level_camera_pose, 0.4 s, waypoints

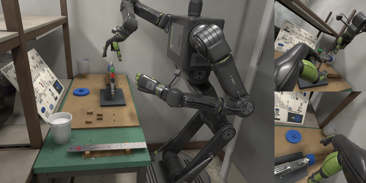R -132 287 1143, -3 100 3, -82 -4 57, 96, tips 15 -12 123, 24 106 124, 6 106 126, -10 40 66, -21 39 60. L 40 337 955, -23 16 96, 91 39 15, 14, tips 16 -26 124, 15 -67 125, 7 -44 73, -10 -40 66, -22 -39 60. Base. Camera 534, 2 40 92, 100 -4 0
R467572536497600503418496557096t500500500i500500500m500500500r500500500l500500500 L510584489477516596591539515014t500500500i500500500m500500500r500500500l500500500 B500500500

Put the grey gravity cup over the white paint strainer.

R443572563499600501418498557096t501501500i499500500m500499500r500500499
